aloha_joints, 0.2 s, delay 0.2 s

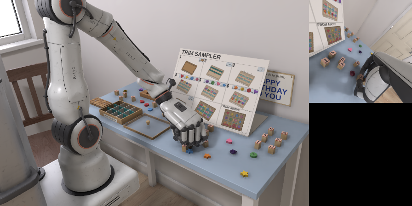R joints 0 -1 142 -70 59 109, 414 -140 10, -1 -3 -100, 10 -99 3, 6, tips 25 46 154, 26 84 156, 9 62 102, -14 57 91, -30 56 82. Torso joints 418. Base. Camera -289 -693 623, 63 64 -43, 68 -73 -8
[0.002, -0.012, 2.478, -1.224, 1.024, 1.897, 0.04, 0.025, 0.046, 0.154, 0.026, 0.084, 0.156, 0.009, 0.062, 0.102, -0.014, 0.057, 0.091, -0.030, 0.056, 0.082, 0.418, 0.000, 0.000, 0.000]

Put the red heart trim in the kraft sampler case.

[0.000, -0.030, 2.476, -1.215, 1.040, 1.872, 0.00, 0.025, 0.050, 0.154, 0.026, 0.080, 0.155, 0.009, 0.061, 0.096, -0.014, 0.058, 0.085, -0.030, 0.058, 0.077, 0.418, 0.000, 0.000, 0.000]
